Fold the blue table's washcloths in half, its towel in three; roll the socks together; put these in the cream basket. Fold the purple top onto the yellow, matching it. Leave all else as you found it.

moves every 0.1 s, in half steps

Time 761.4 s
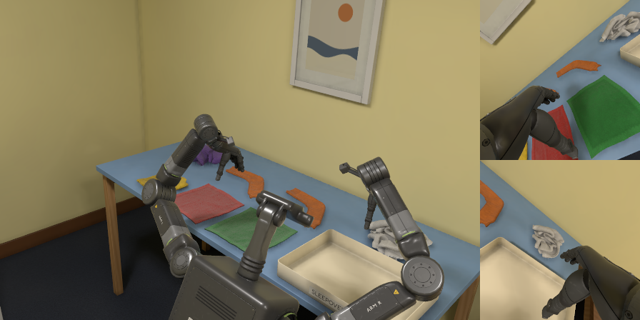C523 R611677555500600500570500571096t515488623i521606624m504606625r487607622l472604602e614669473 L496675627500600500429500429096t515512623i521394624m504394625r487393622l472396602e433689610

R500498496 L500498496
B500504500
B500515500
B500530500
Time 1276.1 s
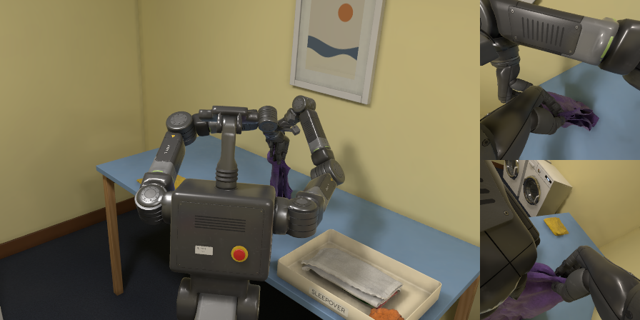C523 R538671680500600500408500540004t514530624i521549625m502549626r487548622l472549609e582670617 L542671649500600500449500414001t512456623i517441626m504439624r487447622l472445610e452634628

R482498488500526500500 L454498486498524500500
R484498488500526500500e516508494 L456496486500526500500
R482498488500524500500 L456498488500526500500
R482496486502524500500 L454498488498526500500e442516508
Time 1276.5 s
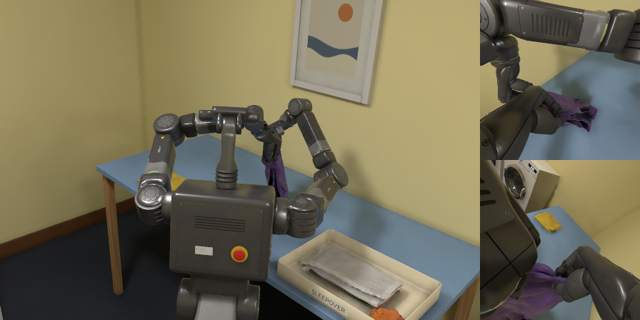C523 R535671678500600500417500555004t514530624i521549625m502549626r487548622l472549609e585672616 L534671646500600500434500424001t513456623i516441626m504439624r487447622l472445610e441637630

R480496486502524500500 L454496488498524500500e442512504
R482496486500526500500 L454496488500524500500
R482498484500526500500 L456498490500524500500
R484496484500526500500 L456498490500526500500
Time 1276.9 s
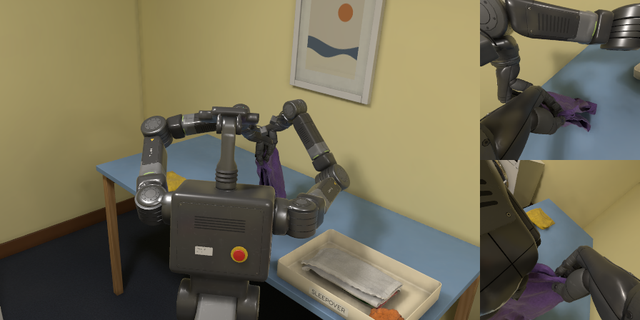C523 R532671675499600501428499569004t513530624i521549625m502549626r487548622l472549609e587674615 L525671645500600500423500436001t513456623i516441627m504439624r487447622l472445610e430640631

R482498484500524500500 L456498490498524500500
R482498484500524498500 L454498490498524500500
R482498482500524498500 L454498492500526500500
R480496482500524500500 L456498494500526500500
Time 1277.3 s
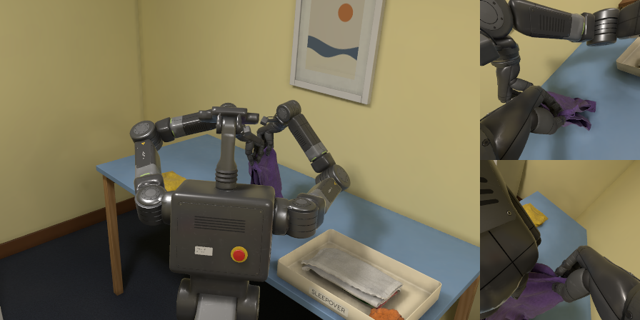C523 R529671672500600501440500580004t513530624i521549625m502549626r487549622l472549609e587674615 L516671643500600500413500451001t513456623i516440627m504439624r487447622l472445610e420645631

R480496482500524500500 L456498494500526500500
R480498482500526500500 L458498494500524500500
R482498480500526500500 L458498494500524500500e460518492
R482498480500524500500 L458498494500524500500
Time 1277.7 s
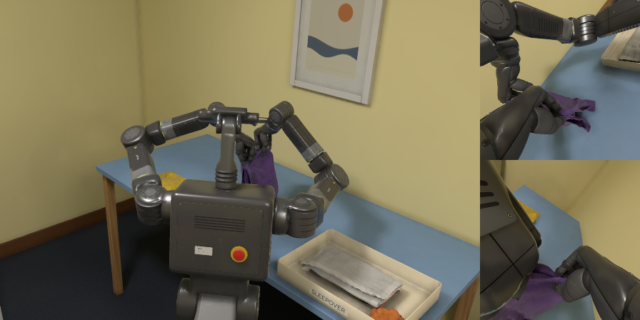C523 R525671669500600501456499590004t512530624i521548625m502550626r487549623l472549609e586674615 L508671643500600500406500466001t514456623i516440627m504439624r487447622l472445610e412649630

R482496480500524500500 L458496494500526500500
R480498480500524500500e494484504 L458500494498526502500
R480496480500524500500e502470500 L460498496498524502500
R482498478500526498500e504464498 L460498498498524500500
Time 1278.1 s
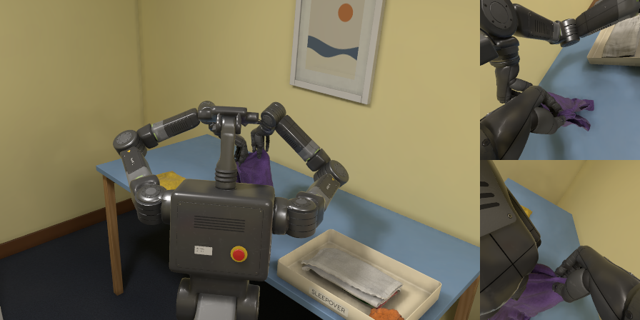C523 R521671665500600501471499596004t512530624i521548625m502550626r487549623l472549609e586671615 L500671642500600500401500483001t514456623i516440627m504439624r487447622l472445610e406653629

R482496476500526500500e502462498 L460496496500524500500
R480496476500524500500e500460498 L460498496500526500500
R480496476500524500500e498458498 L462498496500526500500
R480498476500524500500e490458500 L462498498500524500500m500505498
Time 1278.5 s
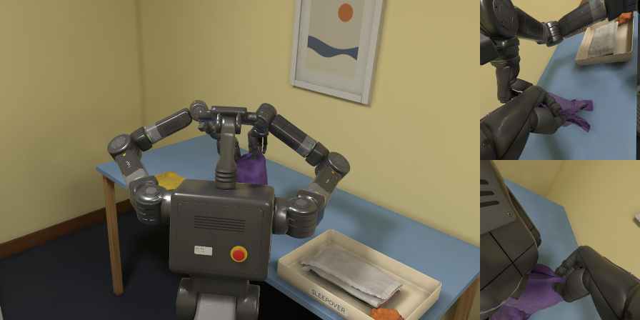C523 R517671661500600501488499599004t512530624i521548625m502550626r487549623l472549609e586663615 L492671642500600500400500501001t514456623i516440627m504439624r487447622l472445610e401657627

R478498476500526500500e488456500 L462498498500524500500
R478498476500526500500e484454500 L462496498500524500500
R478498476500524500500e484452498 L464498498500526502500
R478496476500524500500e480452498 L466498500500526502500
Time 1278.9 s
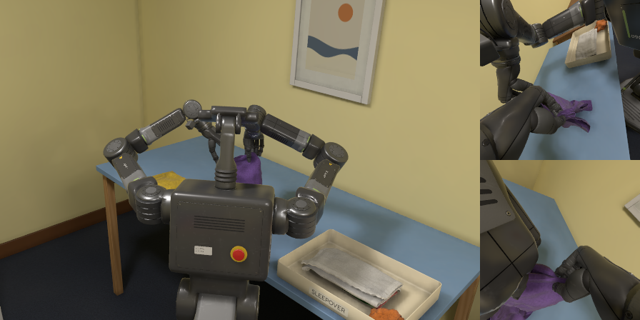C523 R512671657500600501505499600004t512530624i521548625m502550626r487549623l472549609e583654615 L484671642500600500402500518001t514456623i516440627m504439624r487447622l472445610e398660626

R476496476500524500500e476452498 L466498500500526500500
R476496474500524500500e474454498 L466498500500524500500
R476498474500524500500e472452496 L466498500500524500500
R478498476500524500500e470456498 L468498500500522502500
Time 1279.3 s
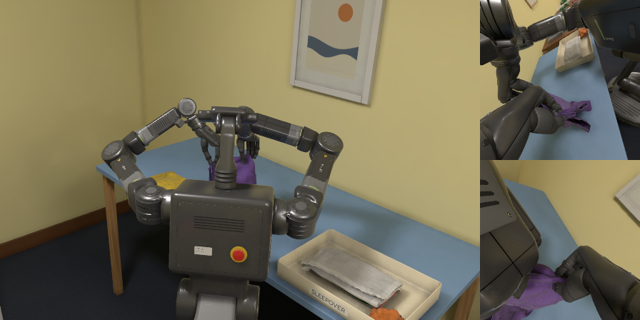C523 R507671652500600501522499597004t512530624i521548625m502550626r487549623l472549609e578644614 L477671642501600500406501534001t515456623i516440627m504440624r487447622l472445610e396662625

R486496484500516500500e478470496 L480496500500516502500
hold
hold
hold
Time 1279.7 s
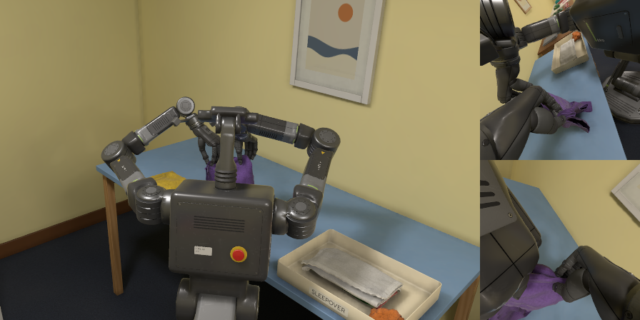C523 R506671651500600501527499596004t512530624i521548625m502550626r487549623l472549609e575640614 L475671643500600500408500539001t515456623i516440627m504440624r487447622l472445610e396662625

hold
hold
R502498496
R506498496 L504498496
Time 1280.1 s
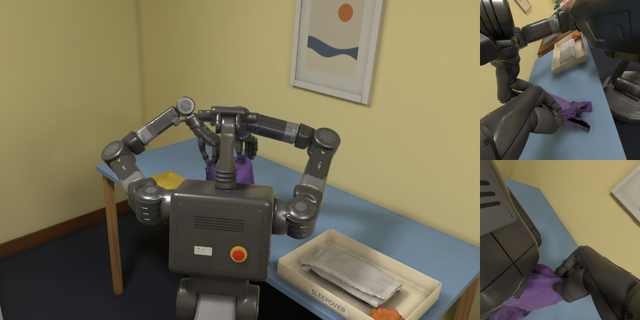C523 R506671651500600501527499596004t512530624i521548625m502550626r487549623l472549609e576640614 L475671643500600500408500539001t515456623i516440627m504440624r487447622l472445610e396662625

hold
R504498498
hold
hold
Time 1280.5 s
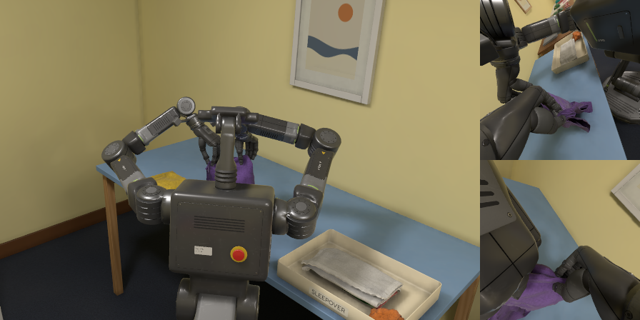C523 R506671651500600501527499596004t512530624i521548625m502550626r487549623l472549609e576640614 L476671642500600500408500539001t515456623i516440627m504440624r487447622l472445610e396662625

hold
B500504497
B500509494
B499513491
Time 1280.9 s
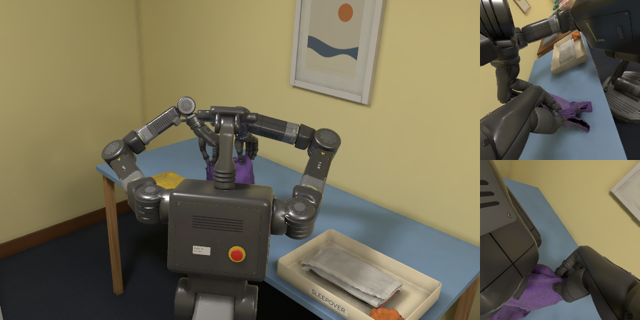C523 R506671651500600501528499596004t512530624i521548625m502550626r487549623l472549609e575640613 L475671643500600500408500540001t515456623i516440627m504440624r487447622l472445610e396662626

B499517489
B499522485
B499527482
B498531479
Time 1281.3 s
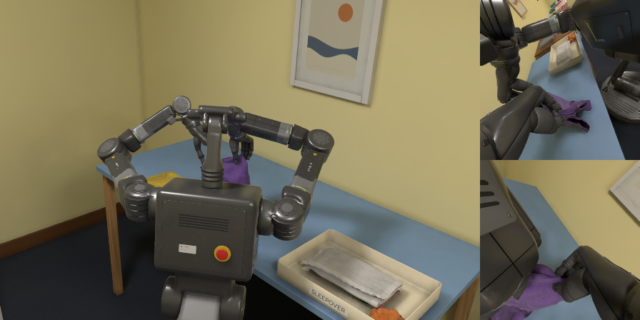C523 R501671651500600501533499595004t512530624i521548625m502550626r487549623l472549609e569640610 L470671644500600500410500544001t515456623i516440627m504440624r487447622l472445610e390662631

B498535476
B499539473
B499542472
B498545469
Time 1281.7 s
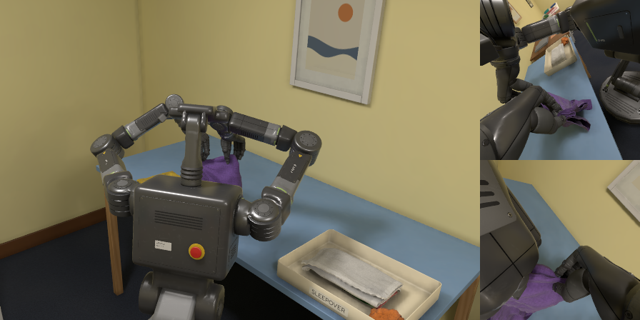C523 R493671651500600501540499592004t512530624i521548625m502550626r487549623l472549609e558640605 L462671647500600500414500551001t515456623i516440627m504440624r487447622l472445610e382662640

B498549466
B499552464
B499556462
B498558461
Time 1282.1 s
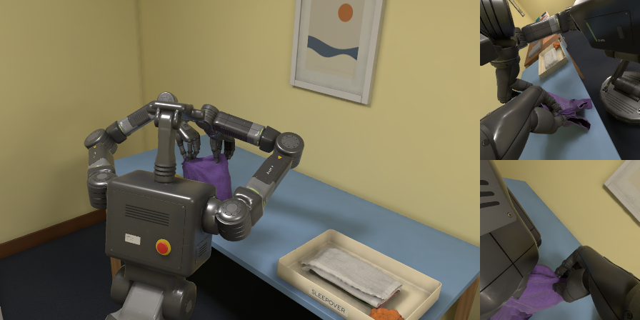C523 R483671653500600501550499586004t511530624i521548625m502550626r487549623l472549609e543640600 L452671653500600500421500561001t515455623i516440627m504440624r487447622l472445610e372662654

B498561459
B499564457
B499566455
B498567454
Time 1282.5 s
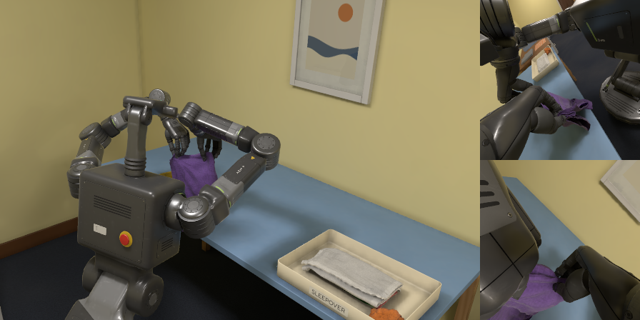C523 R471671656500600501561499579003t511530624i521548625m502550626r487549623l472549609e524640596 L440671660500600500429500571001t515455623i516440627m504440624r487447622l472445610e361662672

B498567454
B499568454
B499569453
Li504524491 B499570452
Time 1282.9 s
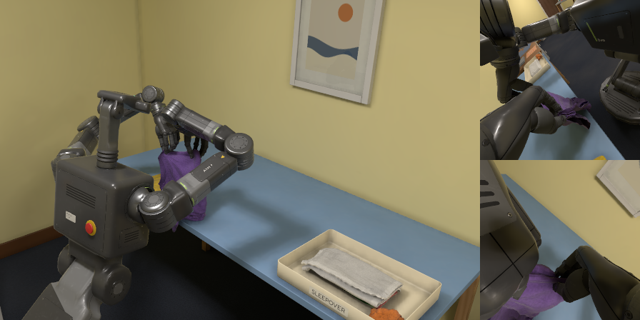C523 R459671662501600501572499569003t511530624i521548625m502550626r487549623l472549609e503640595 L429671670500600500440500580001t515455623i516440627m504440624r487447622l472445610e353662693

B499570452
B499570452
B499569453
B498567454
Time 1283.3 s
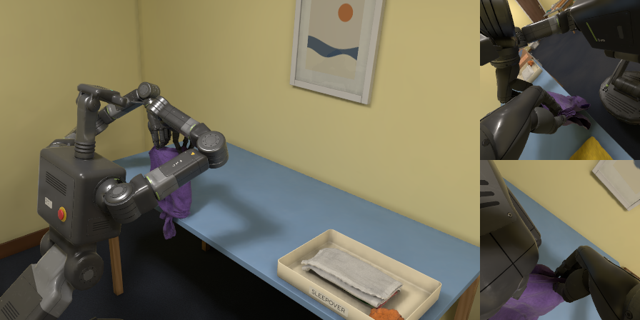C523 R448671669501600500581499558003t511530624i521548625m502550626r487549623l472549609e482640596 L419671682500600500452500588001t516455623i516439627m504440624r487447622l472445610e347662716

B498568454
B499567454
B499564456
B499563457
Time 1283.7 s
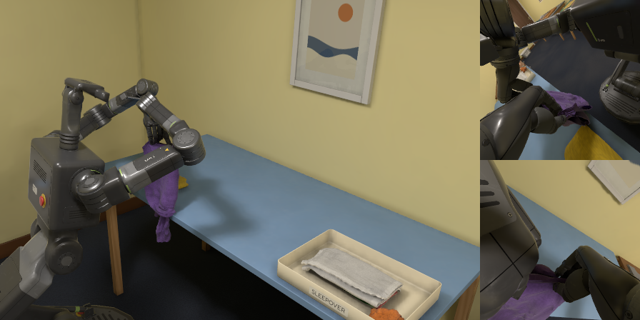C523 R438671678501600500588499547003t511530624i521548625m502550626r487549623l472549609e462640601 L411671694500600500465500594001t516455623i516439627m504440624r487447622l472445610e345662737

B498561459
B498557461
L498496496500500500500 B498554463
B499552465
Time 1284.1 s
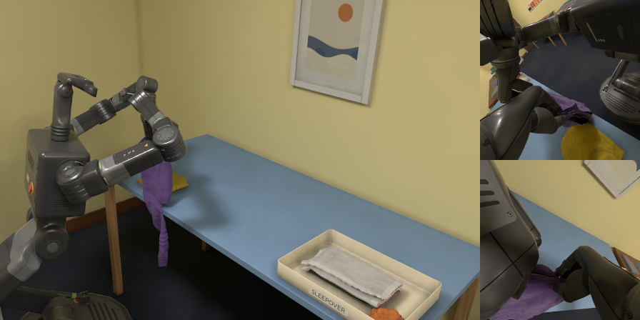C523 R431671686501600500593499536003t511530624i521548625m502550626r487549623l472549609e445640607 L406671705500600500476500597001t516455623i516439627m504440624r487447622l472445610e345662757

B499549466
B499545469
L500498498 B498541472
B498537475
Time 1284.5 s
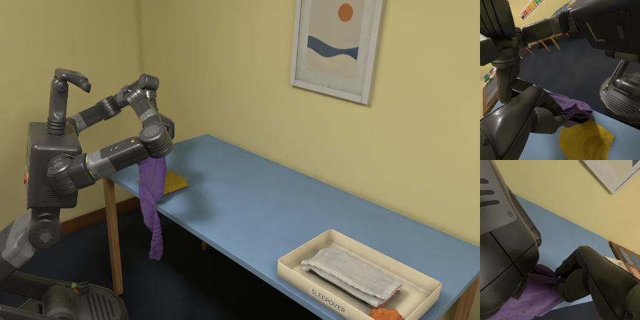C523 R426671693501600500596499527003t511530624i521548625m502550626r487549623l472549609e432640613 L403671715500600500485500599001t516455623i515439627m504440624r487447622l472445610e347662772

L500498494500500500500 B498534477
B499530479
B499525483
B499521486
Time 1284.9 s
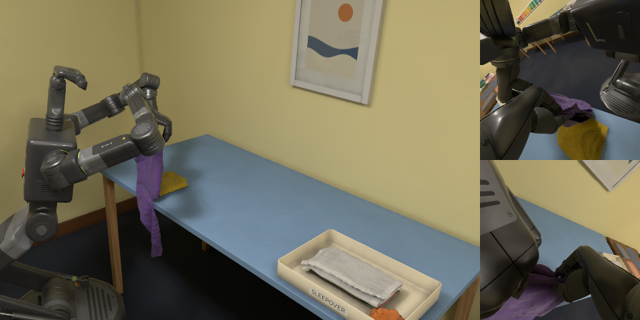C523 R423671698501600500598499521003t511530624i521548625m502550626r487549623l472549609e424640618 L402671721500600499491501600001t516455623i515439627m504440624r487447622l472445610e350662782

B499516489
B500512492
B500507495
hold
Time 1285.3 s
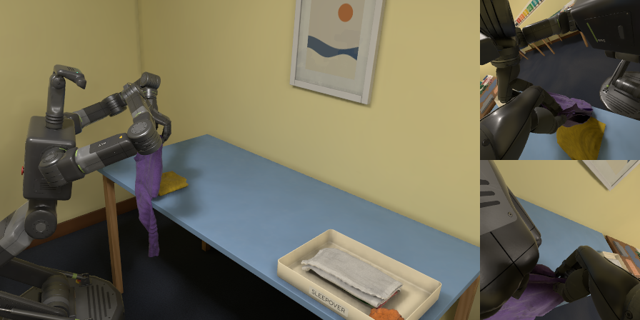C523 R423671699501600500598499519003t511530624i521548625m502550626r487549623l472549609e421640620 L402671723500600499493501600001t516455623i515439627m504440624r487447622l472445610e351662786

hold
hold
hold
hold
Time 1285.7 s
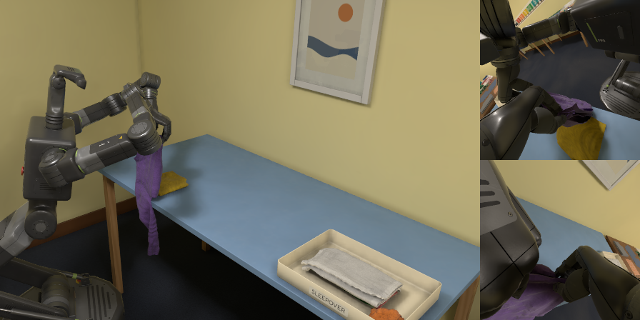C523 R423671699501600500598499519003t511530624i521548625m502550626r487549623l472549609e421640620 L402671722500600500493500600001t516455623i515439627m504440624r487447622l472445610e351662786

hold
hold
hold
hold
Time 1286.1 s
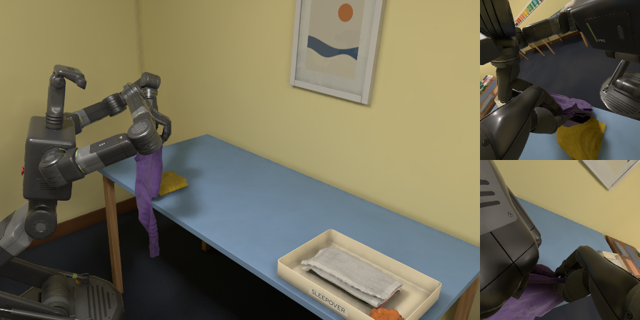C523 R423671699501600500598499519003t511530624i521548625m502550626r487549623l472549609e421640620 L402671723500600500493500600001t516455623i515439627m504440624r487447622l472445610e351662786

hold
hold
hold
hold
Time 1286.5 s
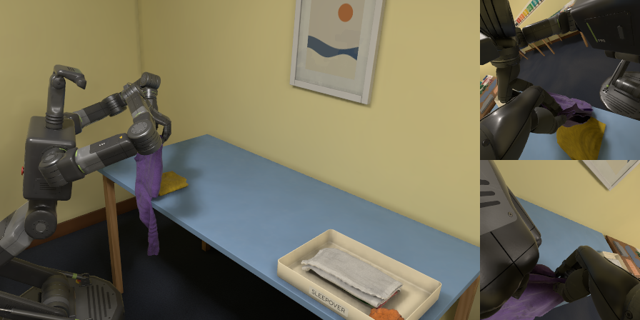C523 R423671699501600500598499519003t511530624i521548625m502550626r487549623l472549609e421640620 L402671723500600500493500600001t516455623i515439627m504440624r487447622l472445610e351662786

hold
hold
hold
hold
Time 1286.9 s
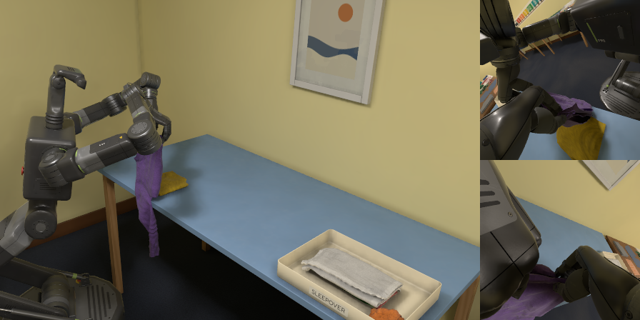C523 R423671699501600500598499519003t511530624i521548625m502550626r487549623l472549609e421640620 L402671723500600500493500600001t516455623i515439627m504440624r487447622l472445610e351662786

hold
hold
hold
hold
